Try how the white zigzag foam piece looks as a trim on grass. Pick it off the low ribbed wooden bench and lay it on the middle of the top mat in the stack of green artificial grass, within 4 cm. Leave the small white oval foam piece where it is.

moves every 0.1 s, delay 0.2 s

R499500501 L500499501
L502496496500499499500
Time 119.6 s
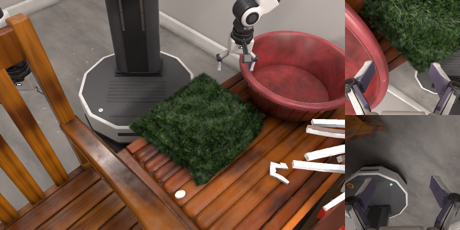C550 R397672402500600500400500500096e397540413 L555675447500600500400500500096e610569469

L505493488500496497497
L510490475499492496500
L514488464498488495500
L518491457496485496500
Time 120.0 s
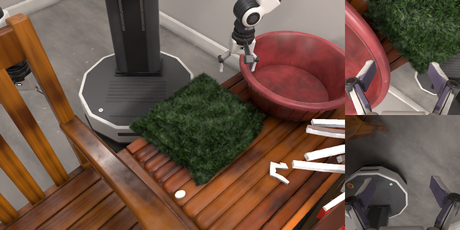C550 R397672403500600500400500500096e397540413 L556674444502600500400502497093e608566466

L519496453495483497496
L520503452493482497500
L521507449492483497500
L521511448491484497500
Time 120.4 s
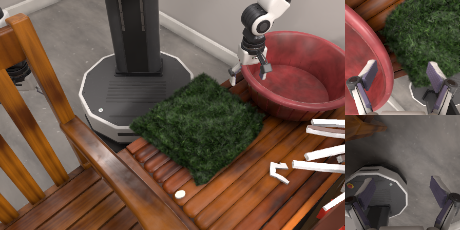C550 R397672402500600500400500500096e397540413 L563671427507600497403506476089e599554453

L522513448491484497496
L522516449491484496500
L522519450491484496500
L522522451491484495500
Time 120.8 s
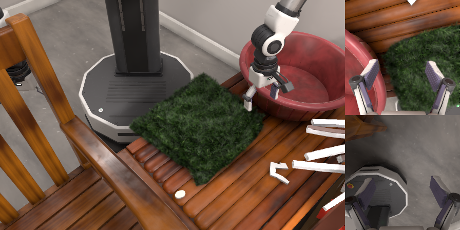C550 R397673402500600500400500500096e397540413 L571676406513599489411507454085e587550438

L522525453491484495500
L521528455490484494500
L521531457490483494500
L518533465491485495500
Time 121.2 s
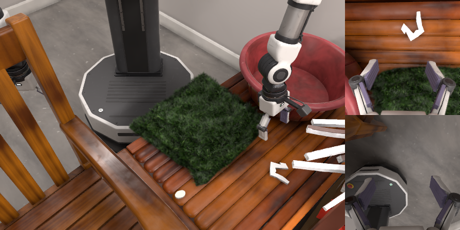C550 R397673402500600500400500500096e397540413 L580686387522596483424506435085e574557423

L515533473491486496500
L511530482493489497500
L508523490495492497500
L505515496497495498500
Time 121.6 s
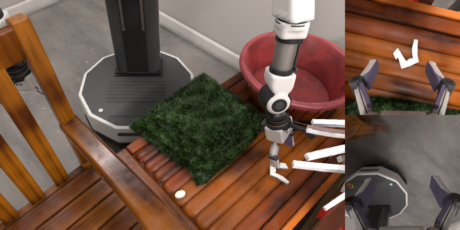C550 R397673402500600500400500500096e397540413 L586699374532592478439502421085e564573413

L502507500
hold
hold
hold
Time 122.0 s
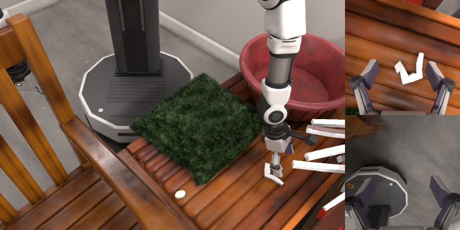C550 R397673402500600500400500500096e397540413 L588705371535591477444501417085e560581411

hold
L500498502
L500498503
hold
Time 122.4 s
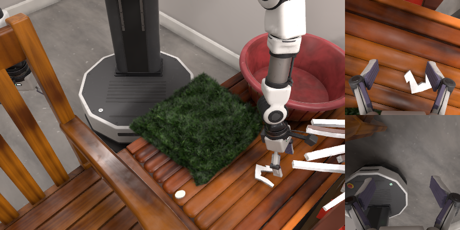C550 R397673402500600500400500500096e397540413 L588705371535591477444501417085e561581411

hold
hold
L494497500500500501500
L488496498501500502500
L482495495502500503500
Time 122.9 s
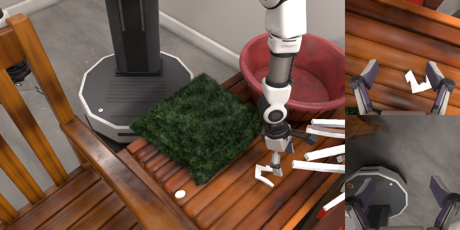C550 R397673402500600500400500500096e397540413 L588704372535591477444501417085e561581411

L478496494502500503500
L478498494502501503500
L481500495502501503500
L487504496501500503500
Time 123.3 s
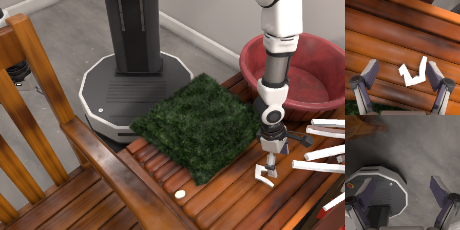C550 R397673402500600500400500500096e397540413 L582703370532592479444500417085e557580409

L492506498
L496505500500500501500
L498501501
hold
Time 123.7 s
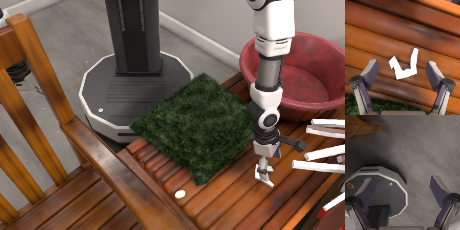C550 R397673402500600500400500500096e397540413 L576705368529594480444500417085e553581408

hold
hold
L500506501
L501513501500500501500
L502518501
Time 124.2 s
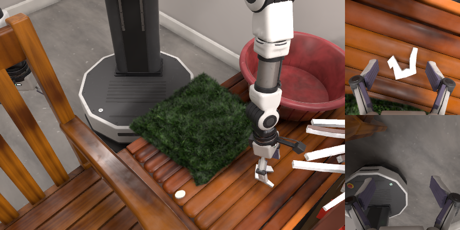C550 R397673402500600500400500500096e397540413 L576705367529594480444500417085e553581408

L502516500
L501510500
hold
hold
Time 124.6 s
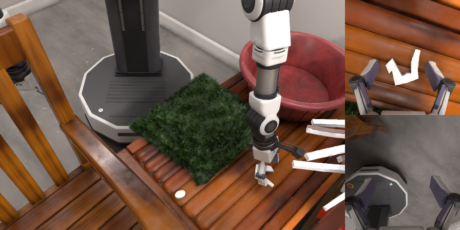C550 R397673402500600500400500500096e397540413 L577712367528594481444500417085e553588408

L499498502500500500476
hold
hold
hold
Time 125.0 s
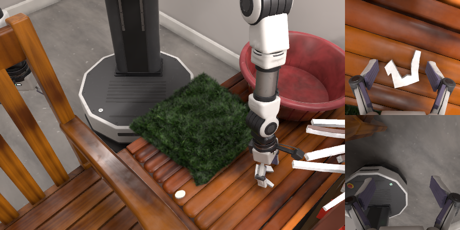C550 R397673402500600500400500500096e397540413 L577713367528594481444500417085e552589408

L499498502
L499491502
L499483503
L498472505
